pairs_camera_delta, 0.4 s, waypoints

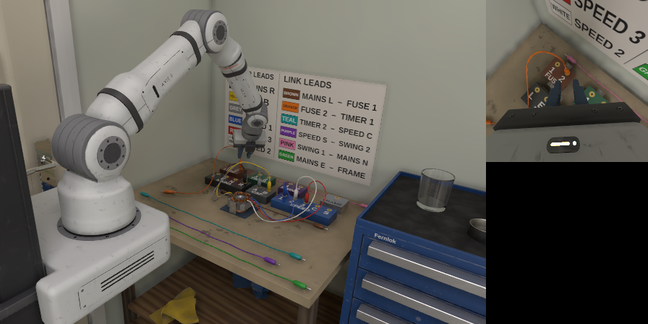R 4 -27 1442, -18 56 81, 98 1 21, 23. Base. Camera 602, 3 -93 -36

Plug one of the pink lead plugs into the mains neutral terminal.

position x=+8 y=-16 z=+0 rotation rx=-6.1 ry=+9.0 rz=+16.9 | base forward=+0 left=+0 turn_left=+0.0
